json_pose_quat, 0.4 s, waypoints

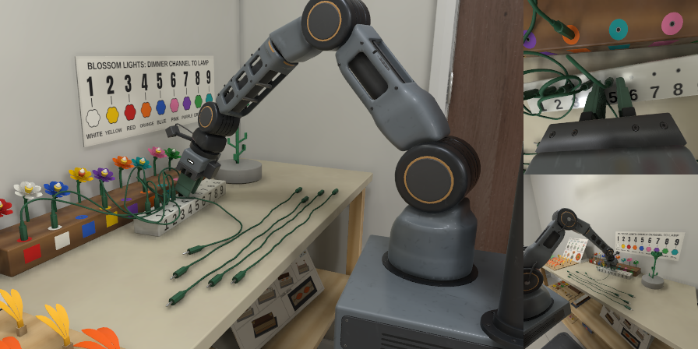R 612 -105 59, 47 2 -88, 3 -100 0, 20. Base. Camera 51 790 366, 37 -89 -25, -92 -38 0
{"arm": {"position": [0.612, -0.105, 0.059], "rotation": [0.006, -0.970, -0.016, -0.241], "gripper": 0.020}, "base": [0.000, 0.000, 0.000]}

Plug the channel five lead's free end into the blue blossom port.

{"arm": {"position": [0.589, -0.091, 0.137], "rotation": [-0.008, -0.984, 0.131, -0.125]}}
